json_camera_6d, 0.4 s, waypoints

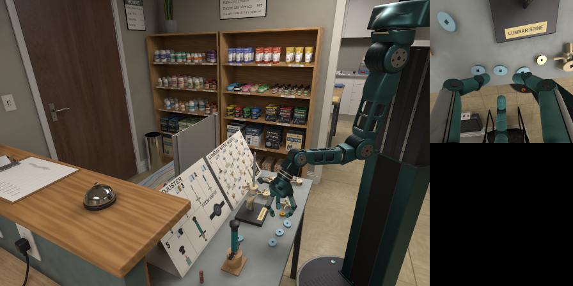R 269 285 1065, 4 93 38, 91 -19 37, 48, tips 0 -33 152, 28 16 153, -28 16 152. Base. Camera 780, -3 -93 -37
{"arm": {"position": [0.269, 0.285, 1.065], "rotation": [-0.419, -0.328, 0.847, 0.907, -0.191, 0.375], "gripper": 0.048, "thumb": [0.000, -0.033, 0.152], "index": [0.028, 0.016, 0.153], "middle": [-0.028, 0.016, 0.152]}, "base": [0.000, 0.000, 0.000]}

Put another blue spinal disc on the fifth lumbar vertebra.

{"arm": {"position": [0.275, 0.379, 1.096], "rotation": [-0.403, -0.331, 0.853, 0.915, -0.173, 0.365], "gripper": 0.048, "thumb": [0.000, -0.032, 0.152], "index": [0.028, 0.016, 0.153], "middle": [-0.027, 0.016, 0.152]}, "base": [0.000, 0.000, 0.000]}
